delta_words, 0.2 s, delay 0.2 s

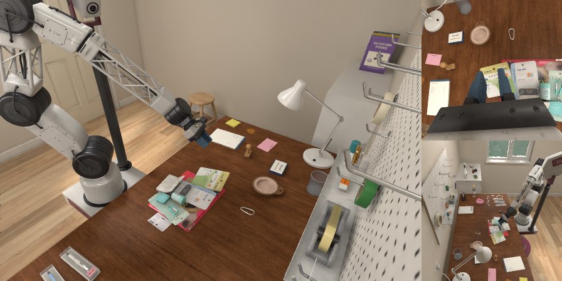R -12 651 902, 68 70 -23, -41 9 -91, 25. Camera 901, 1 58 81, 100 -1 0

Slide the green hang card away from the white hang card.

R right 21 down 87 away 44 tipnear 1 cw 4 tipleft 8 close 7
